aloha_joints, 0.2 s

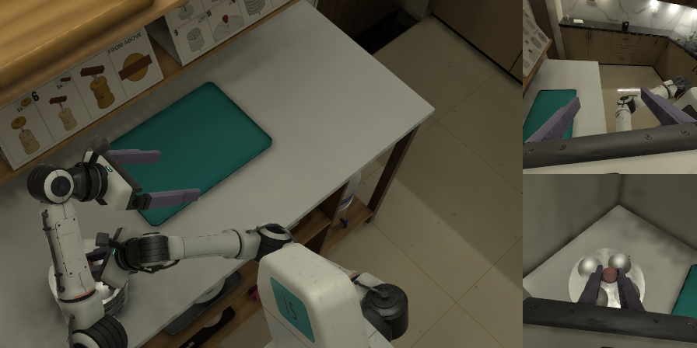R joints 69 -4 -56 81 -145 84 33, 595 132 944, 56 35 -75, 53 -85 0, 30. L joints 105 3 -32 39 107 -104 153, 497 -48 1280, -20 -84 -50, -96 7 27, 128. Torso joints 282. Base. Camera -70 395 2466, 33 -41 -85, -68 -73 10
[1.837, 0.052, -0.561, 0.673, 1.872, -1.822, 2.673, 1.00, 1.199, -0.064, -0.978, 1.406, -2.522, 1.465, 0.578, 0.23, 0.282, 0.000, 0.000, 0.000]

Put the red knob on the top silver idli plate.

[1.837, 0.052, -0.561, 0.672, 1.872, -1.822, 2.673, 1.00, 1.187, -0.060, -0.986, 1.408, -2.530, 1.454, 0.580, 0.36, 0.282, 0.000, 0.000, 0.000]
